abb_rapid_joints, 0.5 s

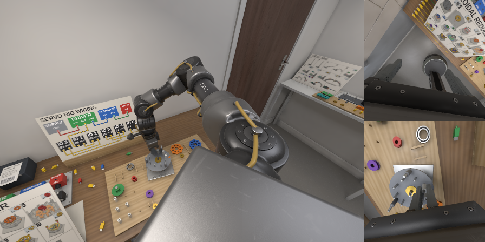R joints 90 53 -120 102 -59 -6 -102, 467 -402 116, 1 1 -100, 85 -52 0, 12. L joints 132 40 -122 96 -84 30 139, 521 359 445, 0 0 -100, 0 -100 0, 110. Torso joints 851. Base. Head -60 42. Camera 92 -72 754, 37 -64 -67, -87 -50 0
T_ROB_R: MoveAbsJ [89.6,53.0,-120.0,101.5,-59.4,-5.8,-101.7], vmax, fine, tool0;
T_ROB_R: g_MoveTo 11.6;
T_ROB_L: MoveAbsJ [131.5,39.9,-122.3,96.3,-83.6,30.1,139.2], vmax, fine, tool0;
T_ROB_L: g_MoveTo 110.0;
Set_torso [850.8];
Set_base [0.0,0.0,0.0];
Set_head [-60.0,41.9];

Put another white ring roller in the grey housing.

T_ROB_R: MoveAbsJ [88.1,52.6,-120.1,100.5,-58.1,-6.4,-102.3], vmax, fine, tool0;
T_ROB_R: g_MoveTo 7.8;
